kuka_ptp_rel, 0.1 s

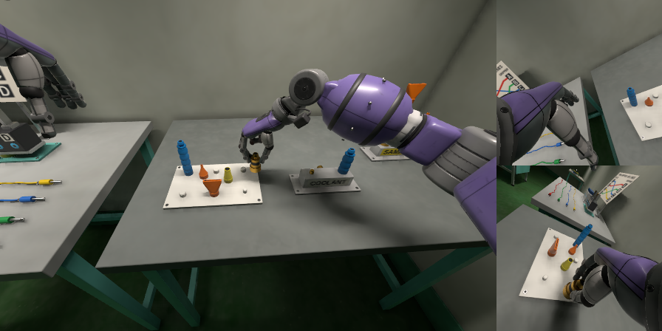R joints 106 51 -64 93 90 -67 -18, 580 -170 83, 0 0 -100, 57 82 0, 18, tips 15 30 124, 24 64 125, 6 63 125, -10 42 56. L joints 124 43 -56 100 66 -101 47, 577 184 262, 0 0 -100, -100 0 0, 96, tips 15 12 123, 21 -106 124, 4 -106 125, -13 -107 122. Torso joints 328. Camera 195 -25 398, 73 -23 -64, -30 -95 0

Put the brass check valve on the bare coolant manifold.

R: PTP_REL {A1 0.41, A2 3.01, A3 0.06, A4 0.30, A5 3.43, A6 -0.92, A7 -4.20}
R: GRIP(3.0)
